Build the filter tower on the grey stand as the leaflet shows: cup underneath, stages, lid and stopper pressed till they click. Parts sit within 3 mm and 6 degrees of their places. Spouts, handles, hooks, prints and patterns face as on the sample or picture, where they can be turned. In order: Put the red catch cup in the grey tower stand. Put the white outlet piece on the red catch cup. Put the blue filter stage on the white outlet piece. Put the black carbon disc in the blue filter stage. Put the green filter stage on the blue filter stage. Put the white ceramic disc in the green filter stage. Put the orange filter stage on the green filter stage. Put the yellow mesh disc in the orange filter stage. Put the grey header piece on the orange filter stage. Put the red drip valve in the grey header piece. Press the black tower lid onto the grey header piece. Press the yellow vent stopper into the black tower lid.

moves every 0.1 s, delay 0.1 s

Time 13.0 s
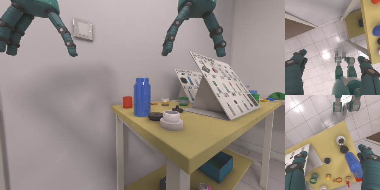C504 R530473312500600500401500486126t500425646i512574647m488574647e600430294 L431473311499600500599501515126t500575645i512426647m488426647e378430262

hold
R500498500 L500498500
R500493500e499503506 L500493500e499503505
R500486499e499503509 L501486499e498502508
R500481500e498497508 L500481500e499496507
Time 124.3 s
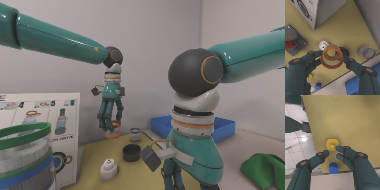C504 R517551288501600500461500592016t500483646i512516646m488516647e587471298 L473526331500600501516499599047t500532645i512468646m488469646e415461282

L514468466499484500500
L508467465499484500500
L502467464499484499500
L496468463499484499500
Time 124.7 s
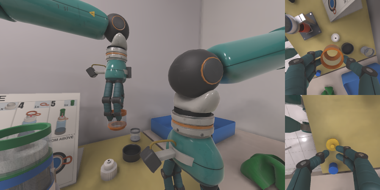C504 R517551288501600500461500592016t500483646i512516646m488516647e587471298 L478512316499600500492499600047t500532645i512468646m488469646e411451279

L492469462499483500500
L489471462499483500500
L487473462499484500500
L487479463499485500500
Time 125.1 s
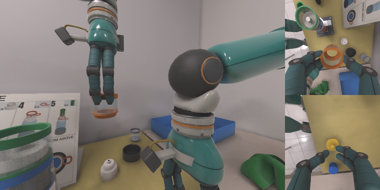C504 R517551288501600500461500592016t500483646i512516646m488516647e587471298 L474499299500600500467499594047t500532645i512468646m488469646e403442272

L488486465499487500500
L491498476499490500500
L496507489499493500500
L499508497
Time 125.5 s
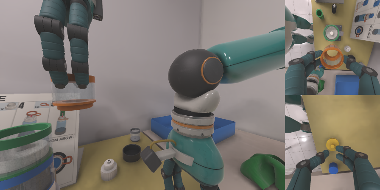C504 R517551288501600500461500592016t500483646i512516646m488516647e587471298 L469495286500600500450500587047t500532645i512468646m488469646e397439267

hold
hold
hold
L492501496t500467487i500527492m500527491
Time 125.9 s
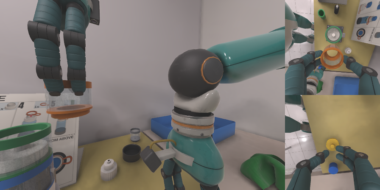C504 R517551288501600500461500592016t500483646i512516646m488516647e587471298 L469496286500600499449500586047t500532645i512468646m488469646e397440267

L483502491t500465486i500529491m500529491e484498487
L476502487t500464486
L474503486
L481507490
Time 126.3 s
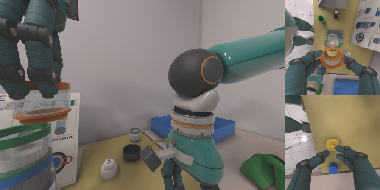C504 R517550288501600500461500592016t500483646i512516646m488516647e587471298 L460497281500600500449500586046t500532645i512468646m488469646e388440260

L491511495
L497514498
L499515500
L500514500
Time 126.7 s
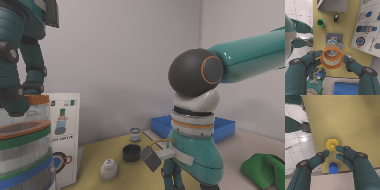C504 R516550288501600500461500592016t500483646i512516646m488516647e586471298 L457502279500600500449500586046t500532645i512468646m488469646e386442258

L499518500
L499517501
L499515501
L499507500
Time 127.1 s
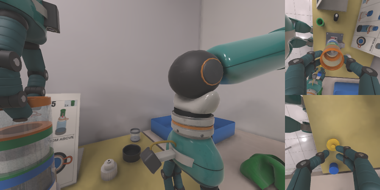C503 R517551288501600500461500592016t500483646i512516646m488516647e586471298 L457503280500600500449500586046t500532645i512469645m488469646e385443259

L499501500
L499500500
L500501500
hold
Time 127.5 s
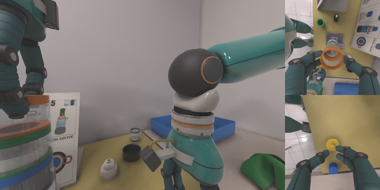C504 R516550288501600500461500592016t500483646i512516646m488516647e587471298 L457502279500600499449501586046t500532645i512468646m488469646e386443259

hold
L500499501
L500497501
hold
hold
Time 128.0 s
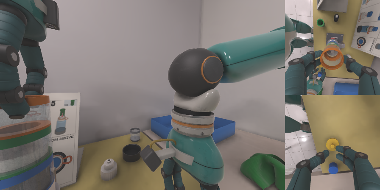C504 R517550288501600500461500592016t500483646i512516646m488516647e587471298 L457502279500600499449501586046t500532645i512468646m488469646e386443259

R499509498500500501500
R498519497
R499521498
R500518500
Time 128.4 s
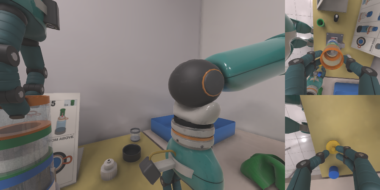C504 R516556287500600500461500592016t500483646i512516646m488516647e586475298 L457502279500600499449501586046t500532645i512468646m488469646e386443259

R500512500
hold
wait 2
Rt500505500i500496500m500495500 L500500500t500481495i500515497m500515497
L500501500t500501500i500501500m500501500
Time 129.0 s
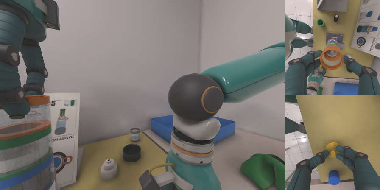C504 R516559287500600500461500592016t500483646i512516646m488516647e586477298 L457502279500600499449501586046t500532645i512468646m488469646e386443259

Rt500505500i500496500m500494500 Lt500501500i500499500m500499500
Rt500505500i500496500m500494500 Lt500502500i500497500m500497500
Rt500505500i500496500m500494500 L500500500t500503500i500496500m500496500
Rt500501500i500496501m500497500 L500497500t500508500i500492500m500492500
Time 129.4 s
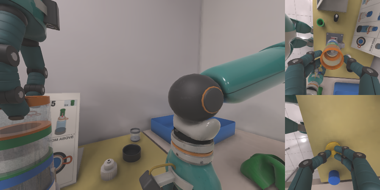C504 R516560287500600500461500592005t500489646i512512646m488510647e586477298 L457502279500600499449500586051t500534645i512465646m488466647e386443259

Rt500502499i500499500m500498499 L500491500t500509500i500491500m500491500
R500499500t500505498i500498499m500496498 L499484500t500506500i500495500m500494500
R499491500m500497498 L495477500500496500500
R497481500i500497499m500496499 L489472500500492500500
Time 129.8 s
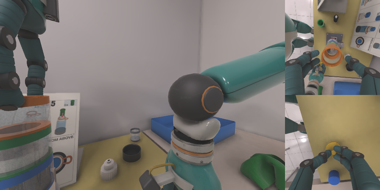C504 R516559287500600500461500592003t500490646i512511647m488509647e586476298 L457497279500600499448500586067t500542645i512458646m488458647e385440257

R491468499m500496499 L474475501500488500500e485490476
R484459499 L460480503500484500500
R476454499 L452486504500483500500
R473455498 L450494504500483500500
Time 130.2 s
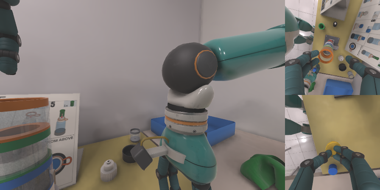C504 R511544287499600500462499592002t500490646i512511647m488509647e581467299 L444487280500600500432500573067t500543645i512458646m488458647e377439244

R472453499e472470505 L450494505500482500500
R471454498e472472504 L450494504500482500500
R470455498e471474501 L450494504500482501500
R469454499e472475499 L450493504500483501500
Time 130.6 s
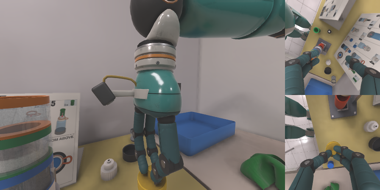C504 R498523286500600500462500592002t500490646i512511647m488508647e569454301 L421483282501600500415501552067t500543645i512458646m488458647e369441229

R470455499e471476497 L450495504500483500500
R471456498 L450496505500482500500
R470455498 L449495504500482501500
R469456499500500499500 L451496504500483501500
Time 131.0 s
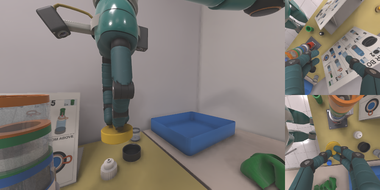C504 R484502285500600500462500592002t500490646i512511647m488508647e556443299 L399481284501600499404501527067t500543645i512458646m488458647e365444220

R469459499 L454499504500484501500
R470466498 L458504504500485501500
R478486499 L471508502500489500500
R487503500 L485509501501493500500
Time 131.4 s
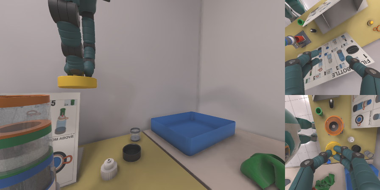C504 R471486285500600500462500592002t500490646i512511647m488508647e543437295 L380481285500600499400500503067t500543645i512458646m488458647e364445216

R495506501 L495506501501496501500
L499502501500499501500
hold
hold
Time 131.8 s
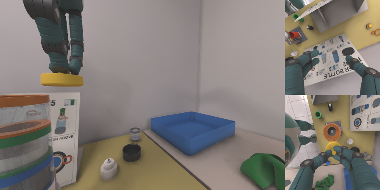C504 R469488285500600500461500592002t500490646i512511647m488508647e542438295 L377483285500600500400500499067t500543645i512458646m488458647e364446215

R492501496
R484502491
R478504488
R476507488e476500493
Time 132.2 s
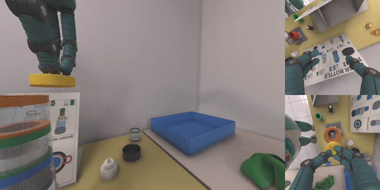C504 R464488282500600500461500592002t500490646i512511647m488508647e535438294 L377483285500600500400500499067t500543645i512458646m488458647e364446215

R484511492e485502496
R494513497e495504500
R500514500 L501500500
R501513500
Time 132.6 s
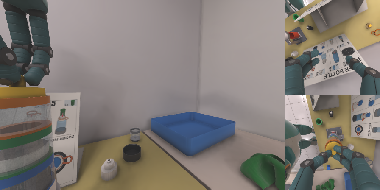C504 R458493279500600500462500592001t500492645i512512647m488508647e531439293 L377484285500600500400500499067t500543645i512458646m488458647e364446215

R501513500
R501510500
R501506500
hold
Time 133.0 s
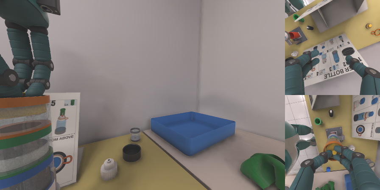C504 R459498279500600500461500592001t500491646i512511647m488508647e531441294 L377483285500600500400500499067t500543645i512458646m488458647e364446215

R500500500
hold
hold
Rt500501499i500498499m500499499
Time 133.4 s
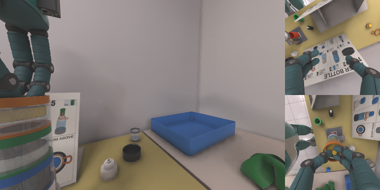C504 R459498279500600500461500592001t500491646i512511647m488508647e531442294 L377483285500600500400500499067t500543645i512458646m488458647e364446215

Rt500497499i500501499m500503499
Rt500494500i500502500m500505500
Ri500502500m500506500
R500499500t500495501i500502500m500505500
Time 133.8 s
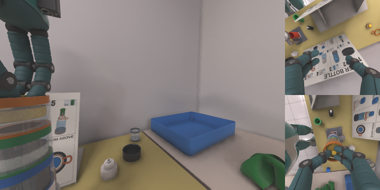C504 R459498279500600500461500592006t500488645i512512647m488511646e531442294 L377483285500600500400500499067t500543645i512458646m488458647e364446215

Rt500495501m500505500
Rt500495501i500502500
Rt500495501i500501500m500504501
Rm500504501
Rt500495501
R500499500t500489501i500506500m500509501
R500491500t500479501i500517500m500520501
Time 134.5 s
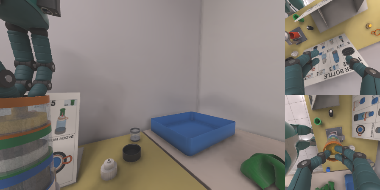C504 R459498280500600500462500592010t500486644i512514646m488514646e531441294 L377483285500600500400500499067t500543645i512458646m488458647e364446215

R503484502500499500500t500467500i500526500m500531500
R515485512500498500500t500460498i500527500m500535499
R528492523500497500500t500480499i500517500m500517499
R536504530500496501500t500497500m500505500
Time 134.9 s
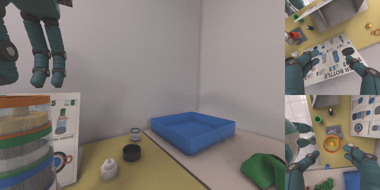C504 R465492285500600500459500591077t500449644i512540647m488546646e538440295 L377483285500600500400500499067t500543645i512458646m488458647e364446215

R539514532500496500500t500507502i500502500m500497501e542511511
R539519532500496500500t500507501e540513509
R538520532500496500500m500498500e539515507
R538523532500496499500e538517505
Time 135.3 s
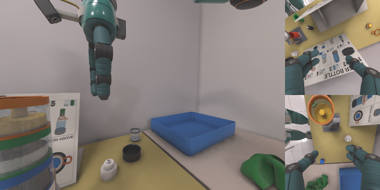C504 R482500299500600500453500588070t500456645i512542647m488543647e556446300 L377484285500600500400500499067t500543645i512458646m488458647e364446215

R538521532500496500500m500499500e536515502
R538522532500496500500e535515500
R538522532500496500500
R537520531500496500500
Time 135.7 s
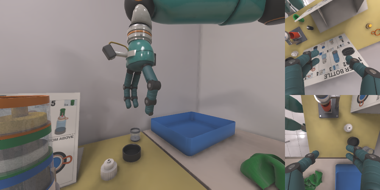C504 R499510313499600500448500585069t500456645i512542647m488543647e572453300 L377484285500600500400500499067t500543645i512458646m488458647e364446215

R538522532500496500500
R538522532501496500500
R538522532501496499500
R536521530500496499500
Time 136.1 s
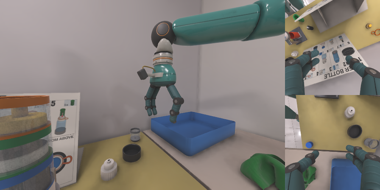C504 R516519327500600500443500582069t500456645i512542647m488543647e584460298 L377484285500600500400500499067t500543645i512458646m488458647e364446215

R533520527500496500500e516508495
R524516520
R515511512501498500500
R507505506
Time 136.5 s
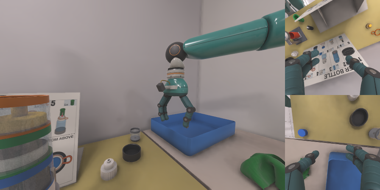C504 R527526336500600500439500579069t500456645i512542647m488543647e590463296 L377483285500600500400500499067t500543645i512458646m488458647e364446215

R501501502500500500500
R499500500
hold
hold
hold
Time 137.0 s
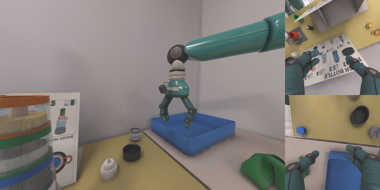C504 R528527337500600500439500579069t500456645i512542647m488543647e590463296 L377483285500600500400500499067t500543645i512458646m488458647e364446215

B500502504
B501505516
B503510533
B505515549
B505519559
